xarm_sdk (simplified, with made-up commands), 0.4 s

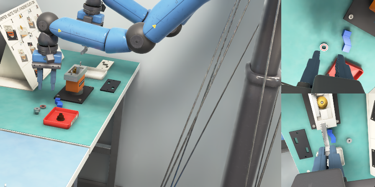R 550 -89 1043, 8 2 -100, 100 -1 8, 8. L 615 154 943, -1 0 -100, -96 -28 1, 32. Base. Camera 120 1462 1541, 11 -91 -39, -98 -17 12
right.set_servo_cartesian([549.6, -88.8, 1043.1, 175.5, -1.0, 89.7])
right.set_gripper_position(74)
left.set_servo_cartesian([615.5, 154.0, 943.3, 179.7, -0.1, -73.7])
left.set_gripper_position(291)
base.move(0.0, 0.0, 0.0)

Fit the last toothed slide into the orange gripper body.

right.set_servo_cartesian([572.1, -28.3, 1015.6, 179.8, -0.2, 89.6])
right.set_gripper_position(0)
left.set_servo_cartesian([622.2, 164.6, 896.2, 180.1, 0.1, -70.7])
base.move(0.0, -0.1, 0.0)
